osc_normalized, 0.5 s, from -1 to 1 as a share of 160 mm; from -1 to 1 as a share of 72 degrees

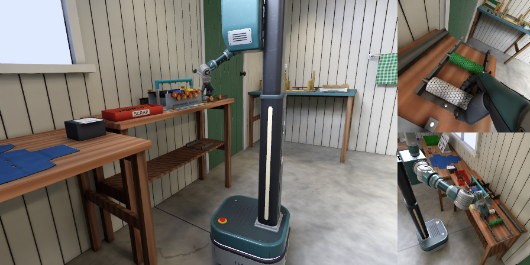R 491 -428 854, 30 13 -95, -13 -98 -18, 45, tips 16 17 124, 24 77 125, 7 77 126, -10 40 66, -21 39 59. Base. Camera -290 1073 1015, 47 -84 -25, -88 -48 -4

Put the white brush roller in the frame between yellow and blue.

[0.003, 0.001, -0.006, 0.000, 0.000, 0.000, 0.53, -0.001, 0.042, 0.000, 0.002, -0.044, 0.000, 0.000, -0.045, 0.000, 0.000, 0.000, 0.000, 0.000, 0.000, 0.000, 0.000, 0.000, 0.000]
